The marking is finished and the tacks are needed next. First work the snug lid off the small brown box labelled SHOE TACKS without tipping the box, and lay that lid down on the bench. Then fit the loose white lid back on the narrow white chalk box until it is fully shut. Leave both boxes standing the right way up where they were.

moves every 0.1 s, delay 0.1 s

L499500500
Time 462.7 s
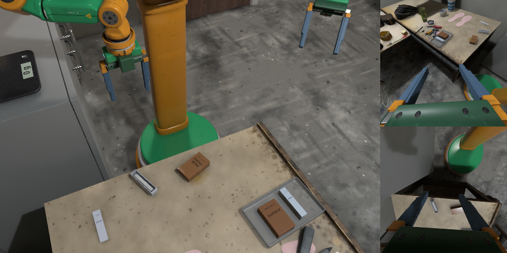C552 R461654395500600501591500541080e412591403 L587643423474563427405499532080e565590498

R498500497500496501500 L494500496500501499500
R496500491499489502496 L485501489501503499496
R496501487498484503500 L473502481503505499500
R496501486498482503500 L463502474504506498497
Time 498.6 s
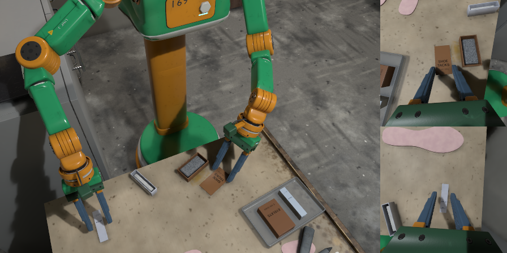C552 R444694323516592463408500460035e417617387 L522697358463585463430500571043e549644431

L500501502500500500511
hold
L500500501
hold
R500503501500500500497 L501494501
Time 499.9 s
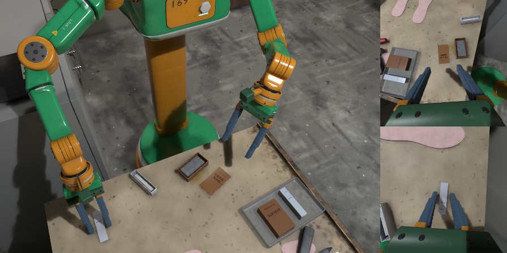C552 R443698322516592463408500461026e420614383 L531675368464585463430501571067e560643437

L514479515
L508487509
L503494504
L501499502500500501503
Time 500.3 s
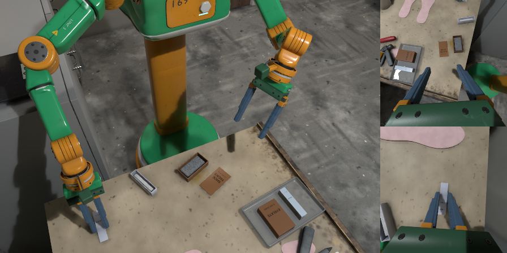C552 R443698322516592463408500461019e420614383 L537665374463586463430501571067e565641440

hold
hold
hold
hold
R504492507500498500500
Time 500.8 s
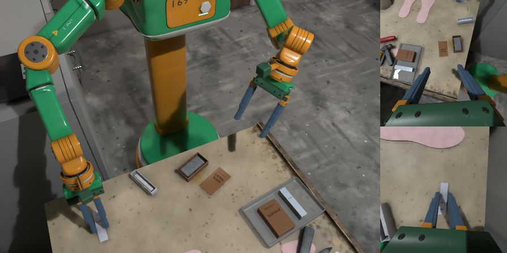C552 R443698322516592463408500461019e420614383 L538665374463585463430500571070e565641440

R509486515500495500500
R515486527500491500500
R522489537500488500500
R524491542500486500500
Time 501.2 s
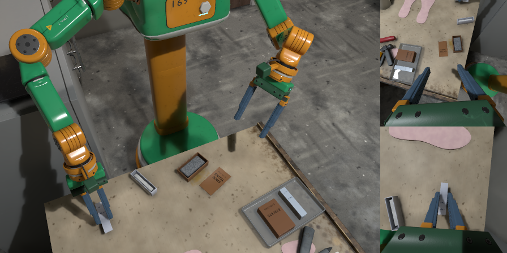C552 R447694329518592464411499454019e415610386 L538665374463585463430500571070e565641440

R525493543501485500500
R525493543501485499500
R524494542501486499500
R519499534501489500500
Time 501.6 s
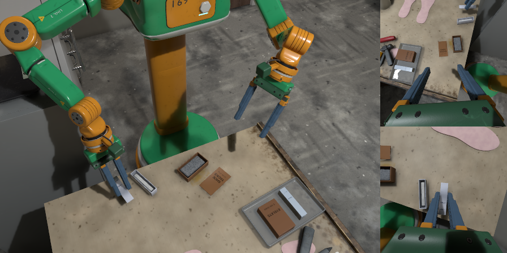C552 R456691344524591467421499438019e410607391 L538665374463585463430500571070e565641440

R513503523501493500500
R507503512
hold
R501500502
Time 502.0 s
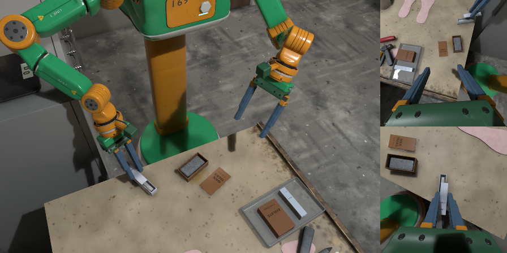C552 R463691356528592472430499428019e410607392 L538665374463585463430500571070e565641440

R500500501500499500500
hold
hold
R505500497500501500500
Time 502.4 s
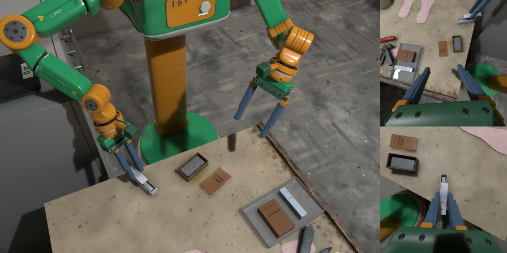C552 R463691357529592472431500428019e410607392 L538665374463585463430500571070e565641440

R511501493
R513502492
R511502492
R508502495
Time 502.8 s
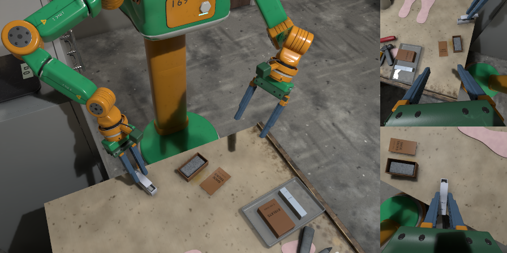C552 R467692354528592473431500428019e412609390 L538665374463585463430500571070e565641440

R504502498
R502502500
R501503501
R500504501
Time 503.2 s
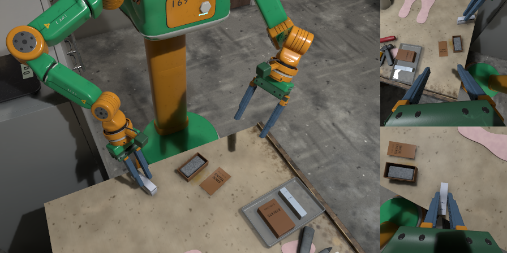C552 R469693352529592472431500428019e414611388 L538665374463585463430500571070e565641440

R500503501
R500501501
hold
hold
R500501501500500500510
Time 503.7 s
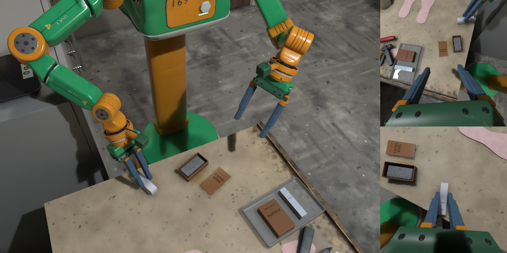C552 R469694352529592472431500428019e414611388 L538665375463585463430500571070e565641440

R500501501500500500508
hold
hold
R500497501
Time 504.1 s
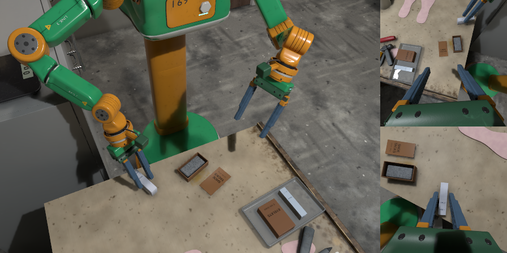C552 R469694352529592472430500428027e415612388 L538665374463585463430500571070e565641440

R500494501
R500494501
hold
R500499500
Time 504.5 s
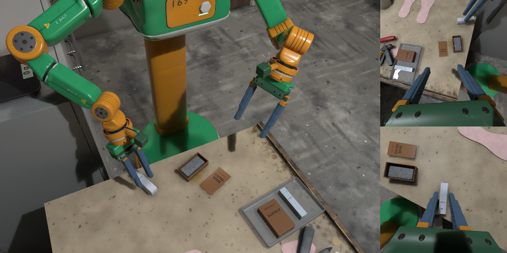C552 R469693352529592472431500428027e414611388 L538665374463585463430500571070e565641440

R501499500500500500486
hold
hold
hold
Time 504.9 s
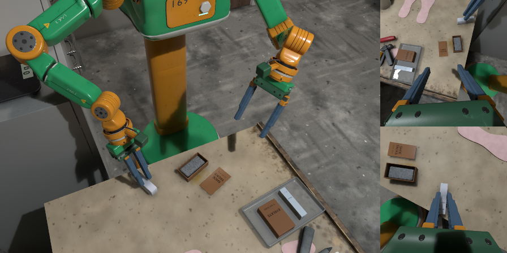C552 R469692352529592472431500428013e414611388 L538665374463585463430500571070e565641440

R500500501
R500502501
R500504501
R500505501
R500504501
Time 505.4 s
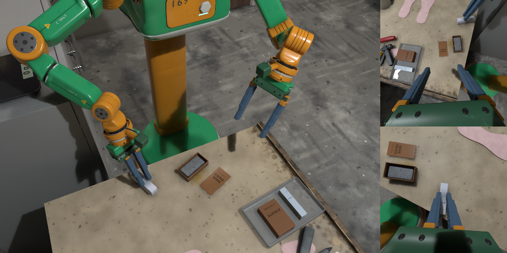C552 R469693352529592472431500428013e414611388 L538665374463585463430500571070e565641440

R500504501
R500504501
R500505501
hold
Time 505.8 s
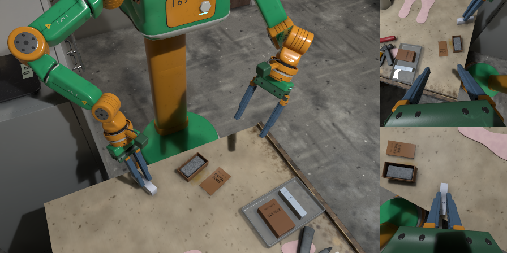C552 R469694352529591472430500428013e414611388 L538665375463585463430500571070e565641440

hold
R500500501
R500496501500500500515
R500496501500500500500
hold
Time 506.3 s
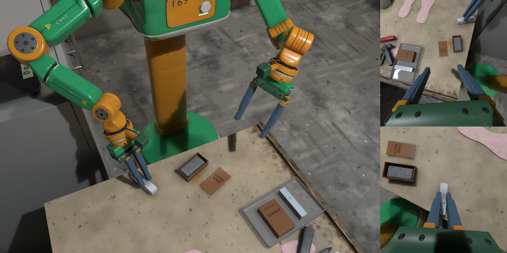C552 R469693352529592472430500428019e414611388 L538665374463585463430500571070e565641440

hold
hold
R500502500
R500504500
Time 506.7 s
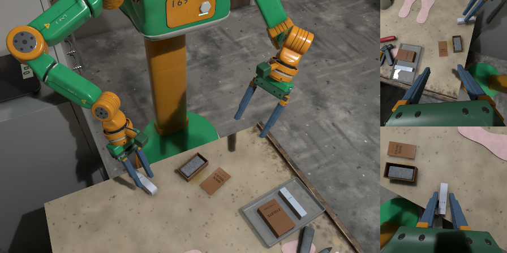C552 R469693352529592472430500428028e414611388 L538665374463585463430500571070e565641440

R500503501
R500502501
hold
hold
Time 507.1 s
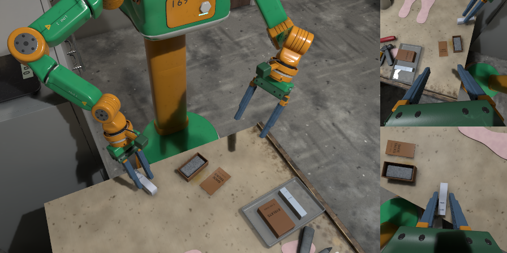C552 R469694352529592472430500428028e415612388 L538665374463585463430500571070e565641440

hold
hold
hold
R501499502
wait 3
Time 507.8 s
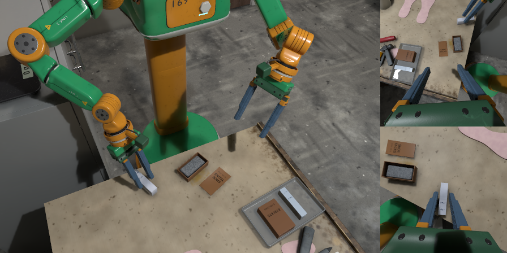C552 R469694352529592472430500428028e415612388 L538665374463585463430500571070e565641440

R500500501500500500494
hold
hold
hold
R500499501500500500478
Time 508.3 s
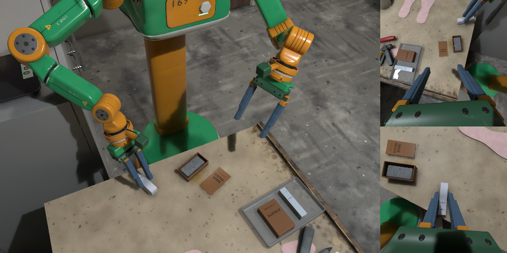C552 R469694352529592472430500428022e415612388 L538665374463585463430500571070e565641440

hold
hold
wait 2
R501498501
R501497501
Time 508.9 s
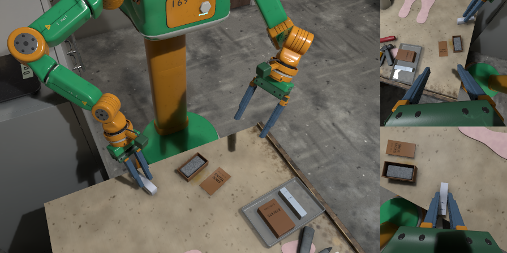C552 R469694352529592472430500428019e414611388 L538665374463585463430500571070e565641440

R500497501
R500497501
hold
hold
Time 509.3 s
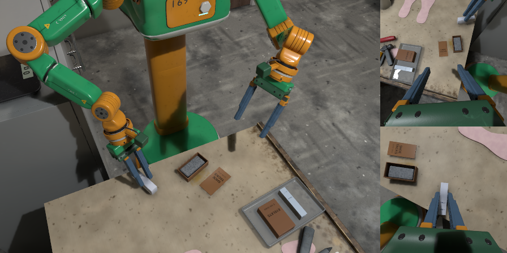C552 R469693352529592472430500428019e414611388 L538665374463585463430500571070e565641440

hold
R500502500
R500503501
R500503501
R500502501
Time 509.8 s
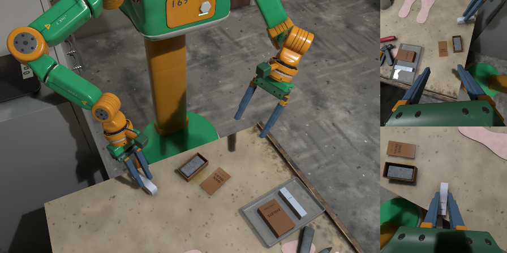C552 R469694352529592472430500428019e414611388 L538665374463585463430500571070e565641440

hold
R500501501500500500510
R500501501500500500507
hold
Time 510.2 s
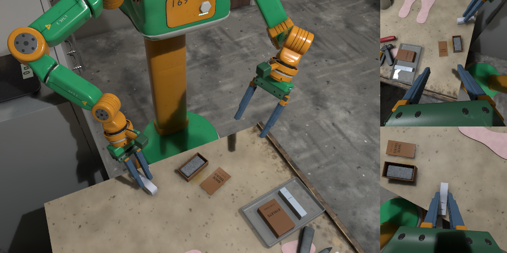C552 R469694352529592472430500428023e414612388 L538665375463585463430500571070e565641440

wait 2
R501499501
hold
R500499501
R500499501
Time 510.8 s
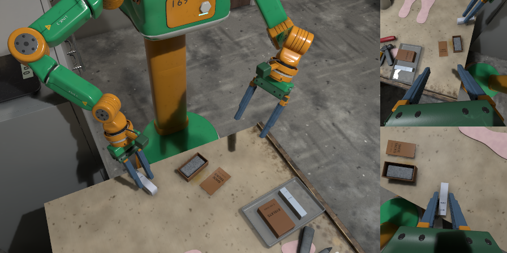C552 R469694352529592472430500428026e415612388 L538665374463585463430500571070e565641440

hold
hold
R500499501
R500498501500500500496
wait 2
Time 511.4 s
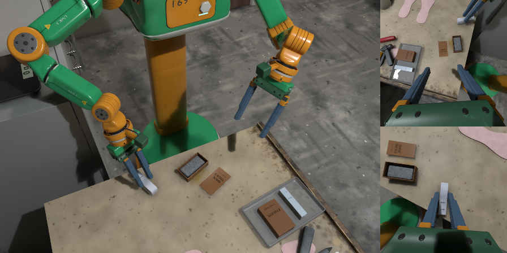C552 R469694352529592472430500428022e414611388 L538665374463585463430500571070e565641440

hold
R500500500500500500478
hold
hold
